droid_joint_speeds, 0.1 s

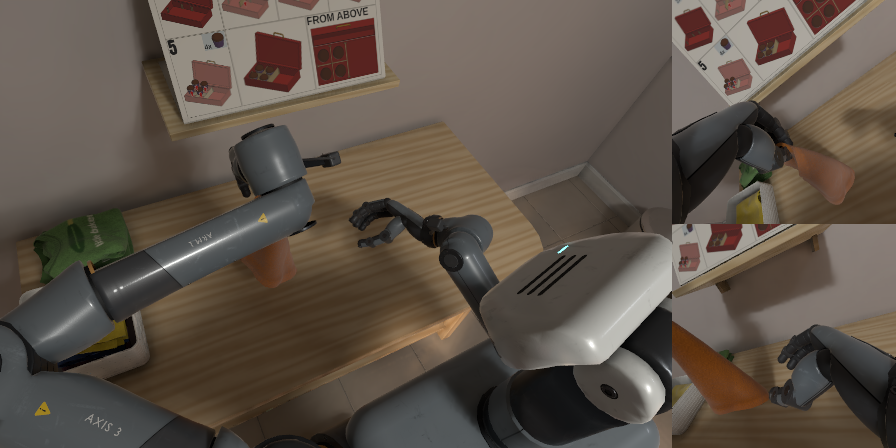R joints -18 14 -9 139 33 -57 49, 476 -131 998, 21 82 -54, 97 -26 -1, 39, tips 16 19 124, 26 74 124, 6 75 125, -15 75 121. L joints 84 67 -68 131 63 -81 83, 532 57 1160, 2 -4 -100, -100 5 -2, 0, tips 16 -43 122, 24 -57 124, 6 -54 124, -13 -51 121. Torso joints 707. Base. Camera 66 227 1757, 48 -34 -81, -46 -88 10

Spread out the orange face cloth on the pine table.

[-0.04, 0.01, -0.05, -0.07, 0.10, 0.13, -0.13, 0.59, 0.000, 0.000, 0.000, 0.001, 0.009, 0.000, 0.000, 0.000, 0.000, 0.000, 0.000, 0.000, 0.19, -0.30, -0.17, -0.10, -0.08, -0.54, 0.33, 1.00, 0.000, 0.000, 0.000, 0.000, 0.000, 0.000, 0.000, 0.000, 0.000, 0.000, 0.000, 0.000, 0.000, 0.000, 0.000, 0.00]
